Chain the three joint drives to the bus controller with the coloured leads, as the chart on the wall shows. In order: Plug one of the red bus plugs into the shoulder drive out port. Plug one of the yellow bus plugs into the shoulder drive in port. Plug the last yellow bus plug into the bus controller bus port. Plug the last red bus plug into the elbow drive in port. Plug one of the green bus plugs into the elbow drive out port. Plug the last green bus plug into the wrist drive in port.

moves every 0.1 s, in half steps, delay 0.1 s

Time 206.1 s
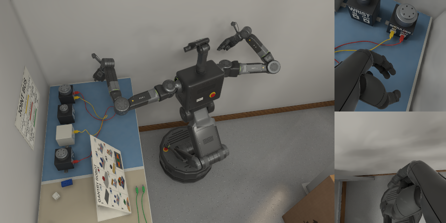C553 R606832653427555460499558581018t515524625i515570625m507544574r490541566l479539559e693833610 L392854608491568573564448556031t515476624i523430625m507430625r490460566l478461560e439837520

L592476569501542504500
L592476569501542504500
L594478565501542504500
L594482557501542504500
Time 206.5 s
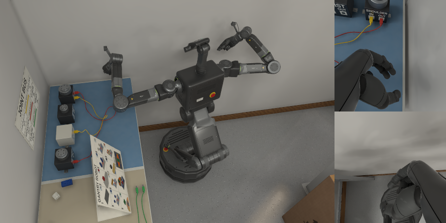C553 R606832653427555460499558581018t515524625i515570625m507544574r490541566l479539559e693833610 L411849621510568573579450535031t515476624i523430625m507430625r490460566l478461560e437835524

L597486544501542504500
L601488533499542506500
L603490526499540506500
L603492523499540506500e494486515
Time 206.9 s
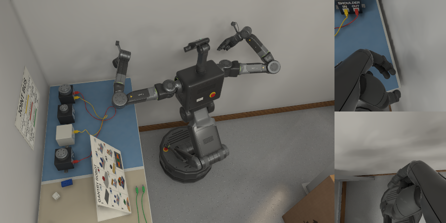C553 R606832653427555460499558581018t515524625i515570625m507544574r490541566l479539559e693833610 L431847630528568568588453511031t515476624i523430625m507430625r490460566l478461560e435833528

Re500502500 L602494522498540507500e497482518
L599494522498540507500
L582496517499534506500
L560494515500526503500
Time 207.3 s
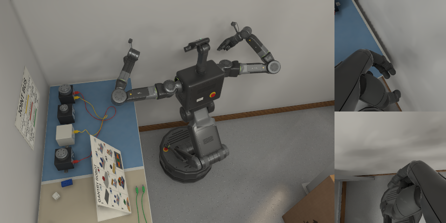C553 R606832653427555460499558581018t515524625i515570625m507544574r490541566l479539559e693833610 L450846633540570559590457490031t515476624i523430625m507430625r490460566l478461560e434830533

L533496509
L512498505500506500500
hold
hold
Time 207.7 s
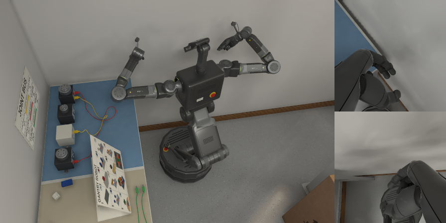C553 R606832653427555460499558581018t515524625i515570625m507544574r490541566l479539559e693833610 L461845635547571552588459477031t515476624i523430625m507430625r490460566l478461560e433828536

hold
L498500501
hold
L497502500
hold
L497502503
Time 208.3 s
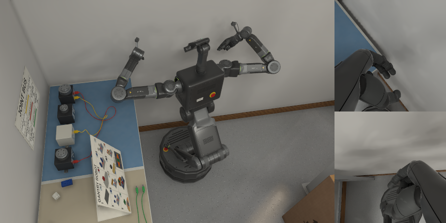C553 R606832653427555460499558581018t515524625i515570625m507544574r490541566l479539559e693833610 L461845635547571552588459477031t515476624i523430625m507430625r490460566l478461560e433829536

hold
hold
hold
B499502502
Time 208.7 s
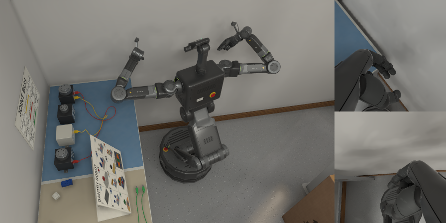C553 R606832653427555460499558581018t515524625i515570625m507544574r490541566l479539559e693833610 L460845635547571552588459477031t515476624i523430625m507430625r490460566l478461560e433829535

B496507508
B491514517
B485521526
L494500492 B480528535
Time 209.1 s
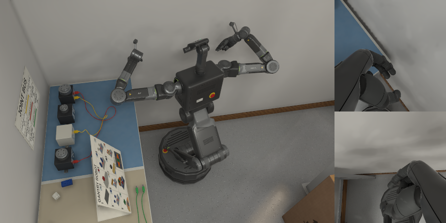C553 R601832651428554457496559581018t515524625i515570625m507544574r490541566l479539559e691833610 L457845629545572553589459480031t515476624i523430625m507430625r490460566l478461560e433829530

B476535544
B472540551
B468545557
B464549562
